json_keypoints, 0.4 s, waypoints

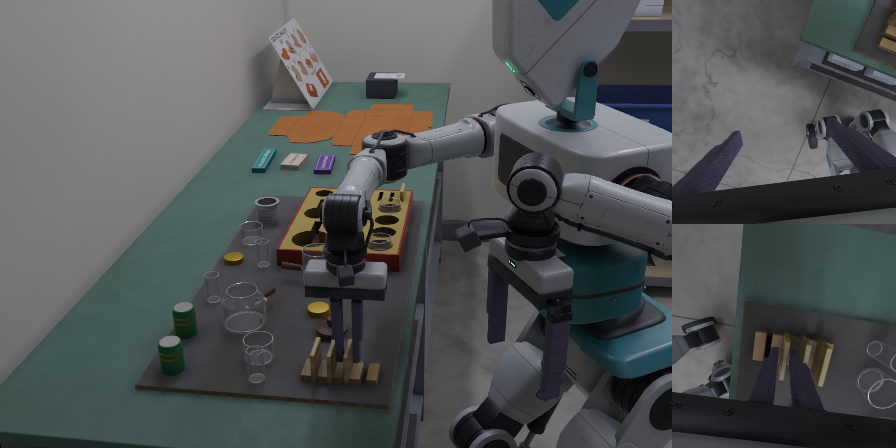R 518 81 57, 0 0 -100, 89 -45 0, 17. L 366 369 189, 0 0 -100, 0 -100 0, 128. Base. Camera 863 1138 802, -27 -87 -41, -95 31 -3
{"right": {"points": [518.2, 81.1, 177.1, 501.8, 88.9, 57.0, 534.6, 72.2, 57.1]}, "left": {"points": [365.8, 368.8, 309.3, 365.8, 294.7, 189.3, 365.7, 442.7, 189.2]}, "base": [0.0, 0.0, 0.000]}

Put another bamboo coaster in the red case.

{"right": {"points": [519.1, 80.1, 176.8, 506.4, 86.3, 56.9, 530.4, 74.4, 56.7]}, "left": {"points": [365.6, 368.6, 309.4, 365.6, 294.5, 189.5, 365.6, 442.5, 189.4]}, "base": [-0.2, 0.0, 0.000]}
